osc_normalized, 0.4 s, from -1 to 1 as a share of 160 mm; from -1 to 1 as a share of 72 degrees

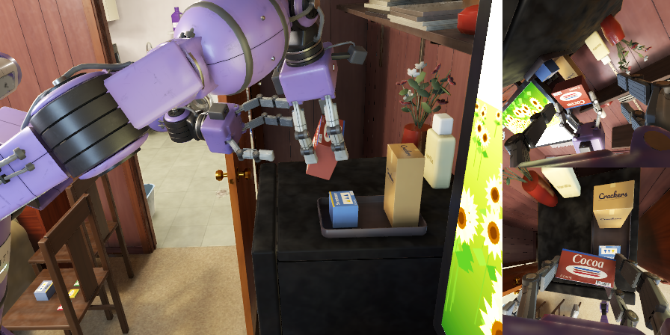R 721 49 1308, 27 22 -94, -28 -91 -29, 90. L 641 148 1288, 90 -43 -3, 40 82 41, 116. Camera 576 -625 1565, 0 91 -41, 100 -4 -9

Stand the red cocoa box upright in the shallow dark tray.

[0.079, -0.160, -0.063, -0.177, -0.131, 0.071, -0.37, 0.006, 0.221, 0.000, 0.000, 0.000, 0.000, -0.82]
